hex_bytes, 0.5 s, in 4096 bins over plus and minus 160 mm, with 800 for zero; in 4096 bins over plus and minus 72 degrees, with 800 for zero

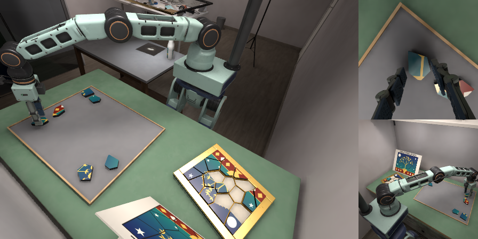R -557 580 527, -14 99 -5, -34 0 94, 50. Base. Camera 628, 8 71 70, 99 -11 0

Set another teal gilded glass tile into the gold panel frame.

7FC7FA888800800800A34800800800
